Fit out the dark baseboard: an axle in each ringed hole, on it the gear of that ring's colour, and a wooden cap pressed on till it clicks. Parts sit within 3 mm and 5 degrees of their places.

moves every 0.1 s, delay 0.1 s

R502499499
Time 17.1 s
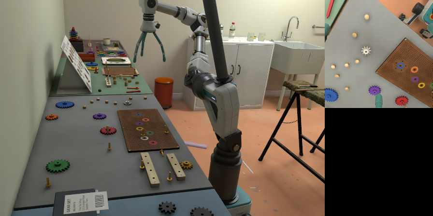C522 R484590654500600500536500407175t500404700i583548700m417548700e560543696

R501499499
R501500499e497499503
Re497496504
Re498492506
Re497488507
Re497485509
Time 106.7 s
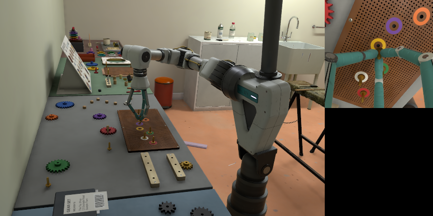C522 R483640564503600501597497524004t500492699i508504699m494504699e535582633

R503513499497500502500e514513505
R502514499
R501512499499500501500
R501510499
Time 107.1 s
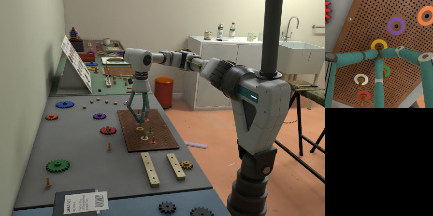C522 R483645564501600498597499524004t500492699i508504699m494504699e538584634

R501507500
R501506499
R501506500
R501508500
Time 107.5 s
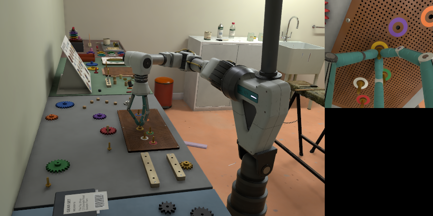C522 R483647564501600498597500524004t500492699i508504699m494504699e538585634

R501509500
R501512500i494495498m507495497
R501513500
R501514500m508497497
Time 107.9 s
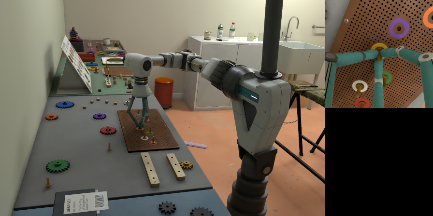C522 R483650564501600498597500524003t500493699i509504698m494502699e539585634

R501512500
R501512500
R501513500i492496498m508497498
R501514500
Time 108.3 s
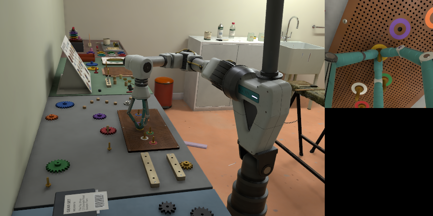C522 R483651564500600498597500524003t500492699i509504697m494502698e539585634

hold
hold
hold
R501508500t500502500i496498500m504498500
R501503500t500500501i500500501m500500501
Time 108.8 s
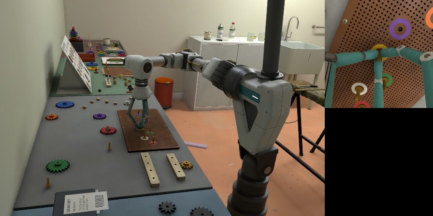C522 R483651564500600498597500524003t500493698i509504697m495502697e539585634

R501500500t500499500i501501500m499501500
R501496500t500498500i502501500m498501500
R501490500t500497500i502501500m498501500
R502483500t500497500i502501500m498501500
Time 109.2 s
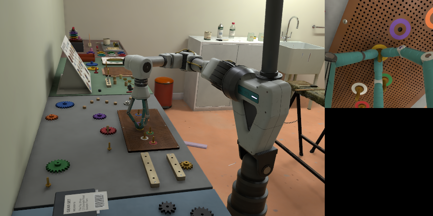C522 R483651564501600498597500524007t500491699i511506697m492503698e539585634

R502475499t500493500i505503501m494505501
R502469498t500493500m493505501
R497465491t500495501i502502502
R492465482i501501501
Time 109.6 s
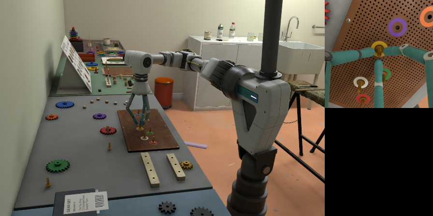C522 R483643564501600498597500524021t500483699i515508698m486508699e537583634

R485471466m499501501
R478480452
R474488443501500500500
R472494440e448460460
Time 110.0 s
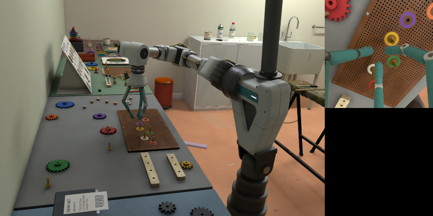C522 R477634553501600498597499524024t500482700i516509699m484509700e522573626

R472497439e451462457
R472499440500500501500e455466454
R472501440e457473450
R472504441500500501500
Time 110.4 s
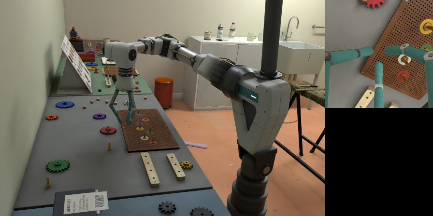C522 R467633533501600499597499524024t500482700i516509699m484509700e504560610

R476509448
R481514457500500502500
R487518472
R493517484
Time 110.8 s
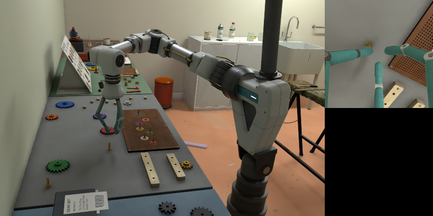C522 R459636518501600500597499524024t500482700i516509699m484509700e495556598

R498511494
R501505498
hold
hold
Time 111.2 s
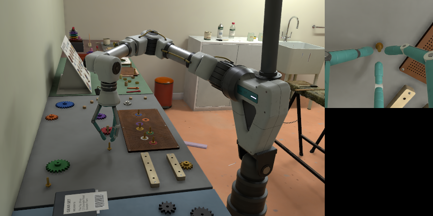C522 R456641514500600500597500524024t500482700i516509699m484509700e492557594

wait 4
R502499500
hold
hold
R501499500
hold
hold
R501505500
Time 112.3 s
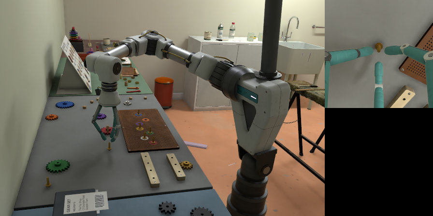C522 R456641514500600500597500524024t500482700i516509699m484509700e492558595

R500511500
R500519500
R500522500
R501520500e497505497
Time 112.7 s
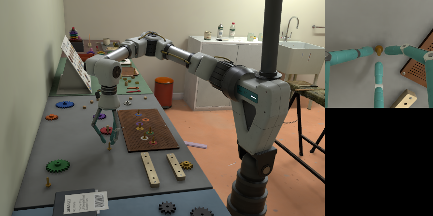C522 R456647514500600500597500524024t500482700i516509699m484509700e492560595

R502515500e498504498
R501508499
R502503499500501500500
hold
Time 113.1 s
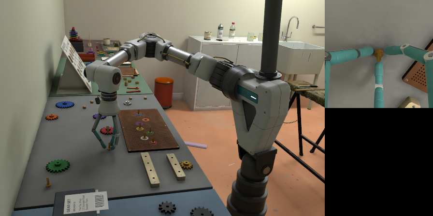C522 R456651514500600500597500524024t500482700i516509699m484509700e491560594

hold
hold
Rt500503500i498499501m503499500
Rt500505500i496498501m505497500
Rt500505500i496498500
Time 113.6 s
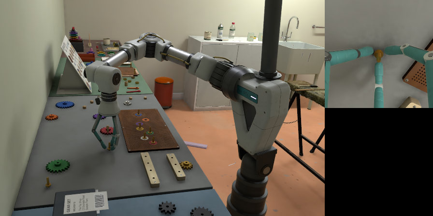C522 R456651514500600500597500523021t500484700i515508700m486509700e491560594

Rt500505500i495497500m505497500
Rt500505500i495497500m505497500
Rt500505500i495497500m505497500
Rt500505500i495497500m505497500
